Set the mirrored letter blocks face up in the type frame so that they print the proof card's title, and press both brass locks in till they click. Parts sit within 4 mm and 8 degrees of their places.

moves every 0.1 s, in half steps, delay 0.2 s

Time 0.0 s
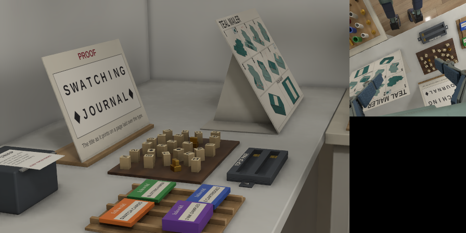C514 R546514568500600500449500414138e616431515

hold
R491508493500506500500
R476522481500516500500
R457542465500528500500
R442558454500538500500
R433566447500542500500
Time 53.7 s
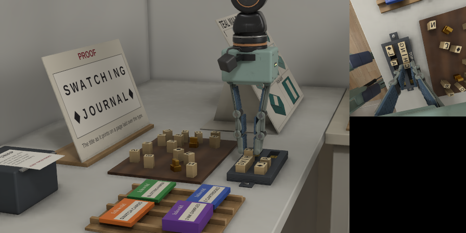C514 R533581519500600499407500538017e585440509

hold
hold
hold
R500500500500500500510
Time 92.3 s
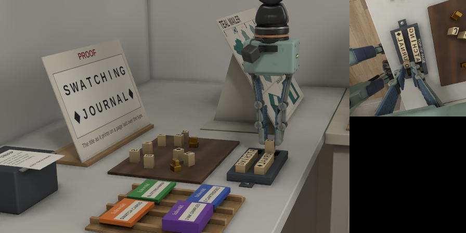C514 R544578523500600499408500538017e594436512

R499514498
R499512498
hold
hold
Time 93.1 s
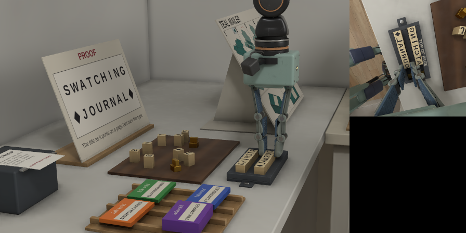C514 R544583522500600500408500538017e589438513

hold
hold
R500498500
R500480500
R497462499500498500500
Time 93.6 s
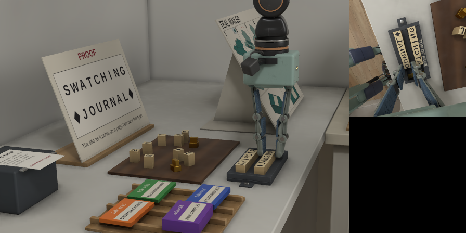C514 R544583522500600500408500538022e589438513

R480460499500484500500
R461472498500466500500
R437486498500446500500
R422496498500430500500e455522522
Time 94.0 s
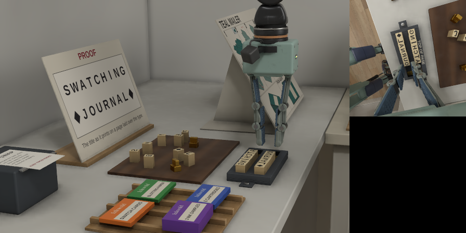C514 R542576522500600500406500533022e594436512

R413500497500424500500e448526526
R411500497500422500500
R412502495501422502500
R416506498501426502500
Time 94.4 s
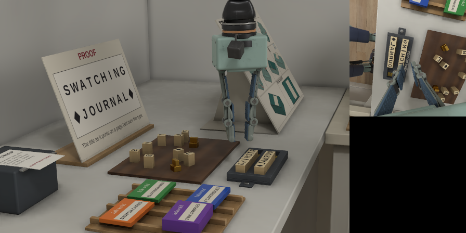C514 R526575522500600500401500485022e586440516

R431512499501440502500
R450518498498456501500
R474514499499476503500
hold
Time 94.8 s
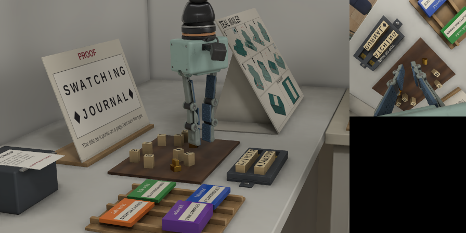C514 R508576521501600500423501437022e574448520

R502500499501500502500
hold
R500502500
R499508498
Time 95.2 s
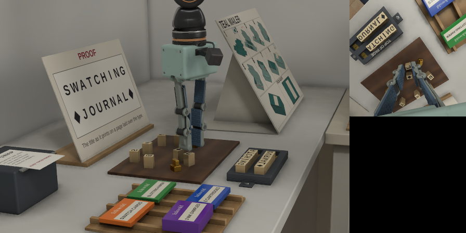C514 R505578521500600500430500429022e572450522

R499516498
R500522500
R500522500
R500516500
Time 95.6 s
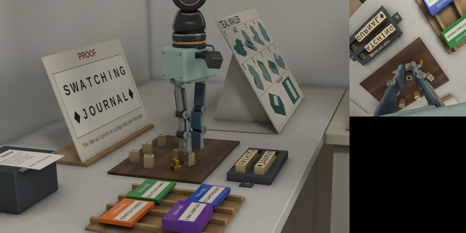C514 R505579521500600500430500429022e571451522

R500508500500500500489
hold
hold
hold
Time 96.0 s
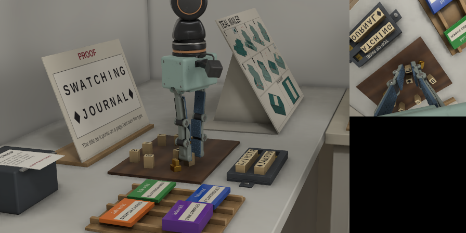C514 R505583521500600500430500429022e569452522

hold
hold
R500498500
R502488499
R502474499
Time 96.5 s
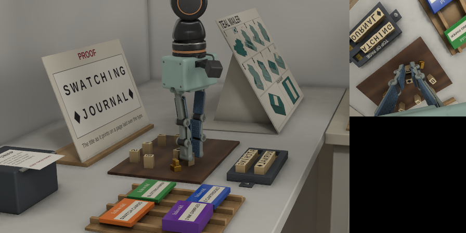C514 R505583521500600500430500429017e569452522

R500466500
R500464500500498500500
R513470501499482498500
R527480503499462498500
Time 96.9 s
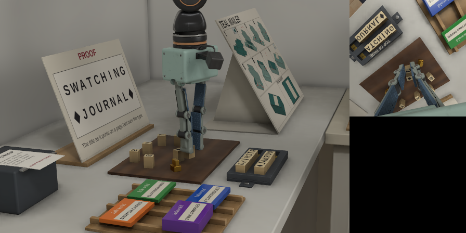C514 R505578521499600500430500429017e572450522

R543488507500440500500
R555492509500424500500
R561496509499416498500
R560498507499416498500
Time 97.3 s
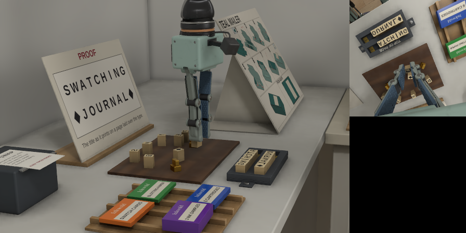C514 R511573522500600500452500412017e578446523

R559500508499416498500
R559500508499416498500e541484518
R560500507500416500500e543486518
R561500509500414500500
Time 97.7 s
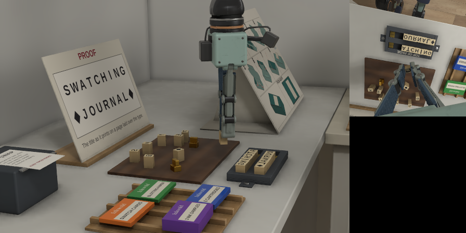C514 R524572523499600500514500401017e588441526

R559504509499414498500
R559508508499418498500
R547512506500434500500
R534512504500452500500
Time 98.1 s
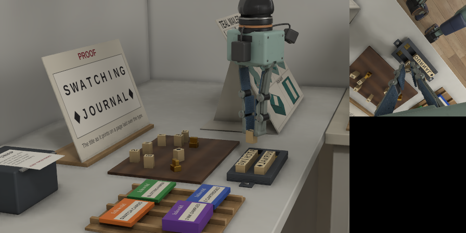C514 R537573525499600500572501430017e597438529

R516508502499476498500
R504502500501492497500
hold
R500500500
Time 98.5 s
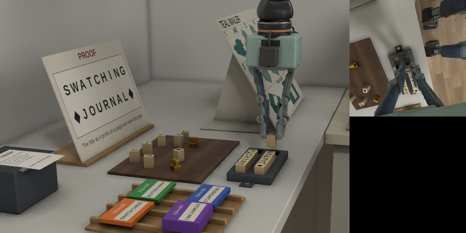C514 R545575526499600499592501461017e601437530

hold
R501506502
R500514500
R500520500
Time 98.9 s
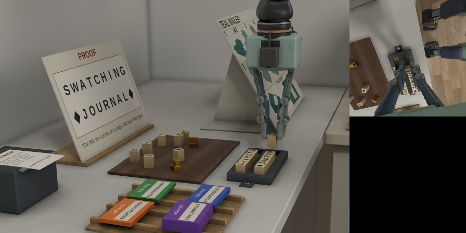C514 R545575526500600500593500462017e601437530

R500522500501500502500
R499520498
R501518497
R499516498
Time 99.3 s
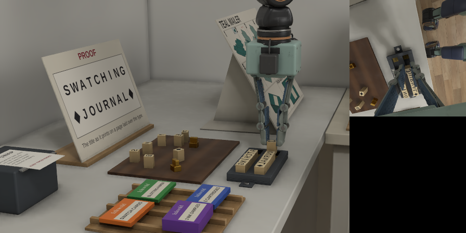C514 R545579526499600500592501462017e598439532

R500512500
R499506498
hold
hold
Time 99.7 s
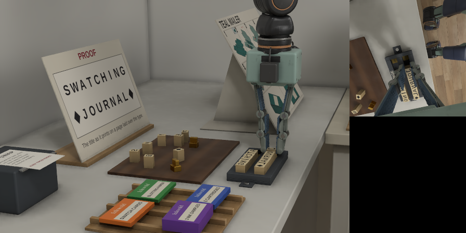C514 R545582526499600500592501462017e595440533

hold
R500500500500500500510
R500500500500500500505
hold
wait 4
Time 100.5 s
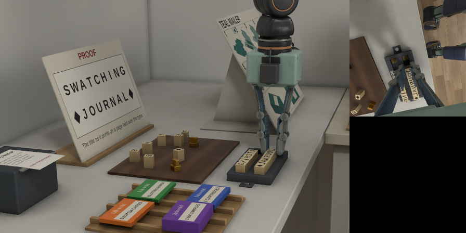C514 R545583525499600500592501462017e595440533

hold
R500488500
R500468500
R486460503
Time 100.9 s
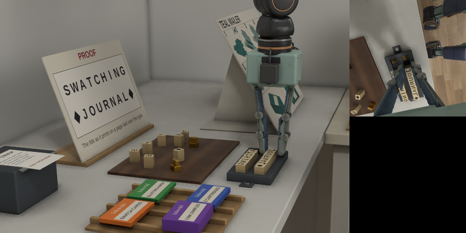C514 R545583525499600500592501462022e595440533

R465470509
R433482515499498498500
R405490521
R390496525500496500500
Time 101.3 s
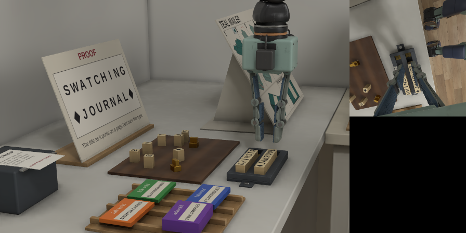C514 R542576526499600501592501462022e598438532

R384500527
R386500526501498502500
R386500526501496502500
R386502526
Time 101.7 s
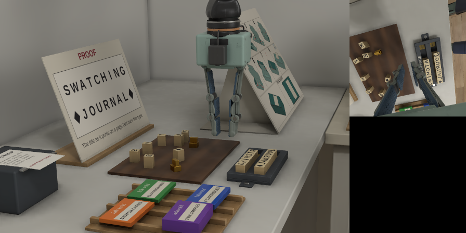C514 R519574532500600500593500464022e585447540

R384506527501498502500
R397512522501496502500
R423516517
R451514512
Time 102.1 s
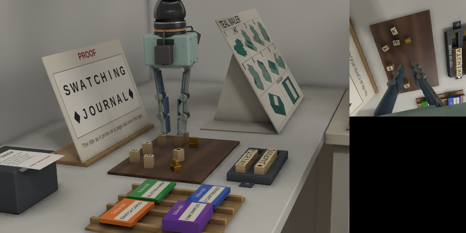C514 R493575538500600500594499466022e569461544

R479508506
hold
hold
hold
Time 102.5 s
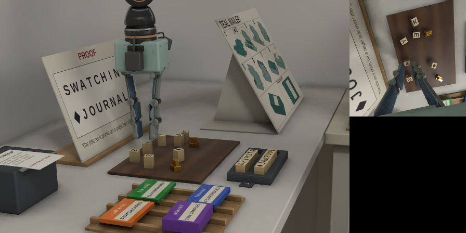C514 R482578541500600500594500467022e562470545

R499508498
R499516498
R500524500
R500524500
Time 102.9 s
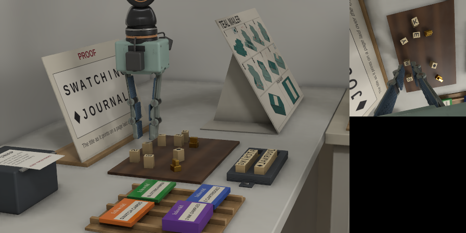C514 R482578541499600500594500467022e562470545

R500516500
R500506500501500502489
hold
hold
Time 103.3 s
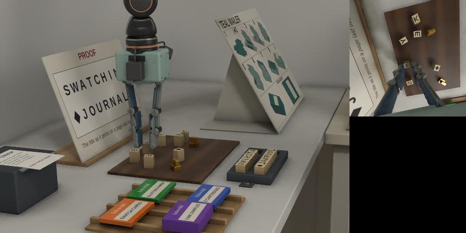C514 R482583541500600500594500467022e560472545

hold
R500498500
R500488500
R500476500
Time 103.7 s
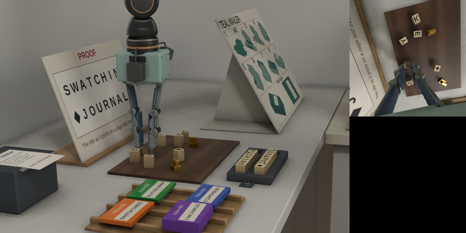C514 R482583541499600500594501467017e561472545

R500466500
R502462499500504500500e512486504
R512472498499520498500e515482501
R525484497499540498500
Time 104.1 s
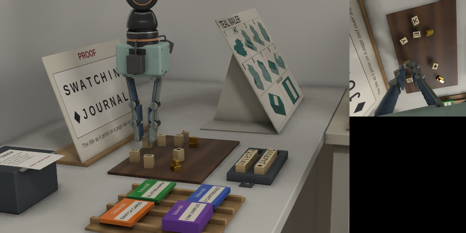C514 R482578541499600500594501467017e562469545

R540490491500564500500
R551490489500584500500
R556492489500590500500
R554496490499592498500
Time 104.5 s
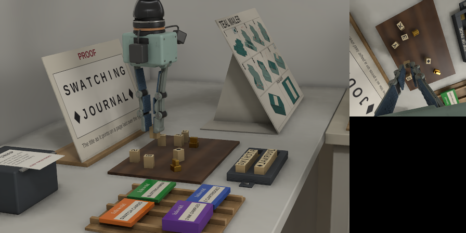C514 R487574540499600500580501441017e566463543

R555498488499592498500
R556500489499594498500
R556500489500592500500
R554500490500592500500
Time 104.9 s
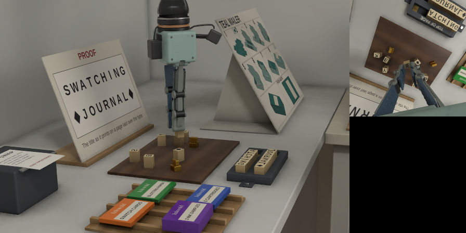C514 R499573537499600500523501403017e573453535

R555500488499594498500
R555500488499594498500
R554500490501592497500
R556500489500592500500
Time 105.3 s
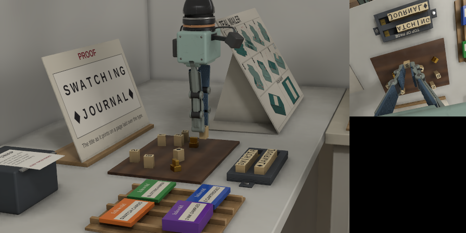C514 R512573534500600500454500411017e579446527

R555500488500592500500
R553502488499592498500
R554506490499594498500
R554508490500588500500
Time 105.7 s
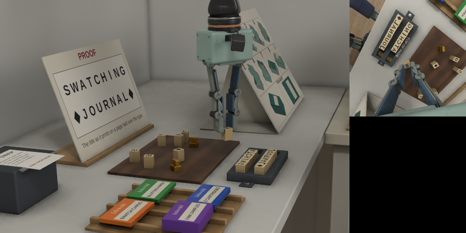C514 R524573532500600500407500462017e585441520

R546510491500572500500
R531510492502552499500
R516506496501528497500
hold
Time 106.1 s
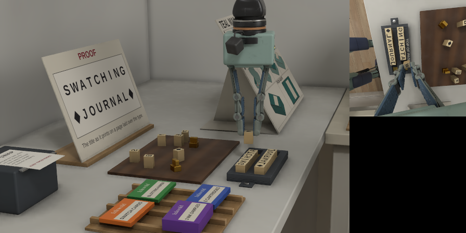C514 R535574530500600500403500526017e591438515

hold
R498500501500500500500
hold
R500502500
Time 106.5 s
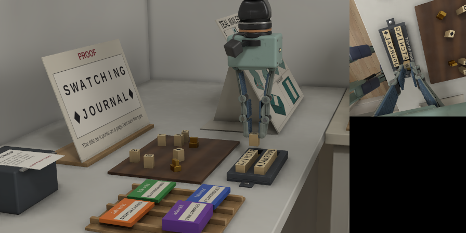C514 R537575529501600500407501538017e591437514

R500506500
R501514502
R501520502
R502522499
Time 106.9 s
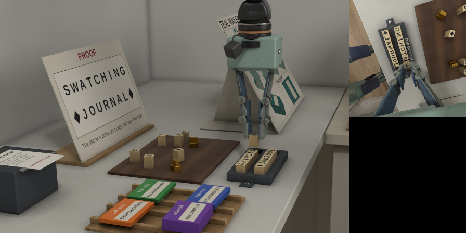C514 R537576529500600500407500538017e590438514

R499520498
R499518498
R499516498
R499512498
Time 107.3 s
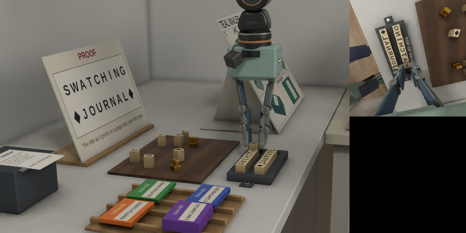C514 R537581529501600500407501538017e587439515

hold
hold
R500500500
hold
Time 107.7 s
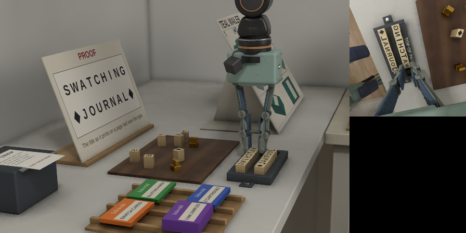C514 R537583529501600500407501538017e585440515

R500500500500500500510
R500500500500500500505
hold
hold
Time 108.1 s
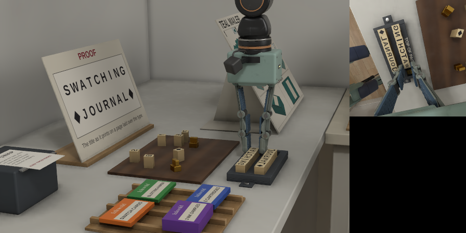C514 R537583529501600500407500538025e585440515

R500498500
R500480500
R496462500
R477462500
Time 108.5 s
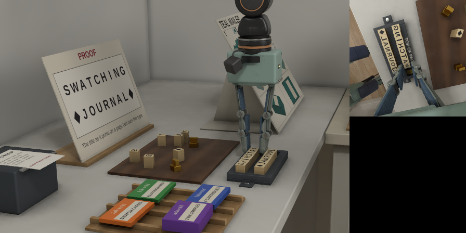C514 R537582529501600500407501538022e585440515

R453474501500498500500
R422486504500496500500e466520511
R401492504500494500500
R393498505498494501500
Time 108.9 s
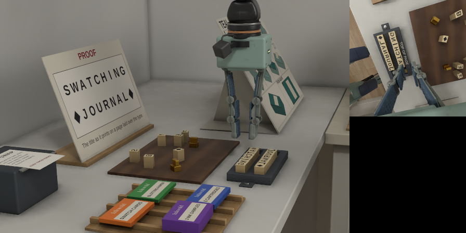C514 R529575529500600500407500537022e587439514

R390500503498492501500
R391502505501492502500
R393502505501494502500
R392504503501494502500
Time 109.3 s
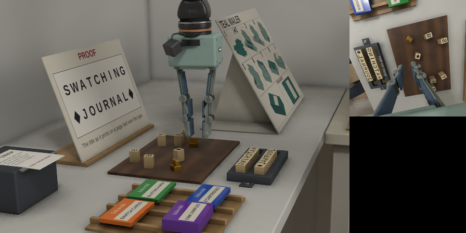C514 R506574530501600499405501532022e574448517

R394508504501494502500
R415514502501494502500
R441516503
R468510501
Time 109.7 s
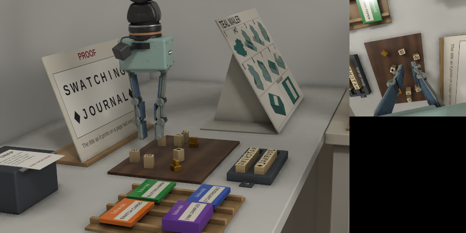C514 R483576532501600500404501528022e559461518

hold
hold
hold
R498510501
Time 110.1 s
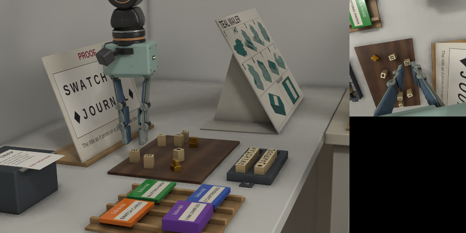C514 R477578532501600500404501527022e554468518

R498518501
R500522500
R502522499
R500516500
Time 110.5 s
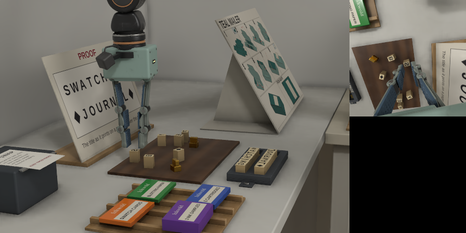C514 R477580532500600500404500527022e553468519

R500508500
hold
hold
R500500500500500500489
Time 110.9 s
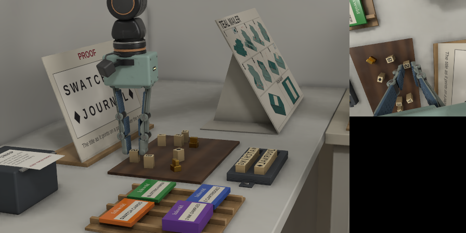C514 R477583532500600500404500527022e552470519

hold
hold
hold
R500498500
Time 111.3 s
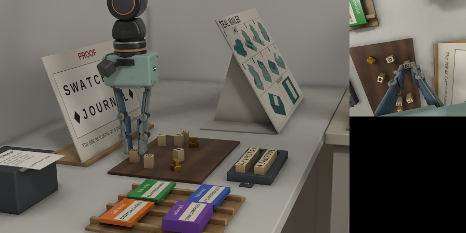C514 R477583532500600500404500527017e552470519

R500486500
R500474500
R500466500
R503464501
